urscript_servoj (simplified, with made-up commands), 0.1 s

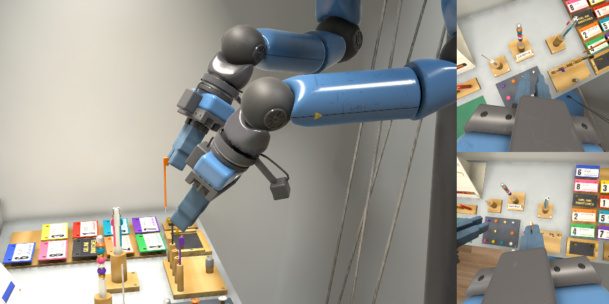R joints -37 -8 107 -15 -67 27, 445 -3 227, 55 13 -82, 22 -98 0, 2. L joints 0 -12 101 23 -60 -43, 460 140 175, 47 -34 -81, -59 -81 0, 14. Torso joints 845. Base. Camera 648 1139 531, -24 -94 -24, -97 25 0
right: servoj([-0.6527, -0.1447, 1.8621, -0.2606, -1.1685, 0.4670])
right: rq_move(250)
left: servoj([0.0023, -0.2145, 1.7562, 0.4085, -1.0542, -0.7520])
left: rq_move(217)
set_torso([0.845])
set_base([0.000, 0.000, 0.0000])

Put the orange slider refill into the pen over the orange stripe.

right: servoj([-0.4619, -0.1332, 1.8911, 0.0334, -1.1453, -0.0465])
right: rq_move(255)
left: servoj([-0.0937, -0.2380, 1.7732, 0.4217, -1.0554, -0.7677])
set_base([0.000, 0.000, -0.0001])
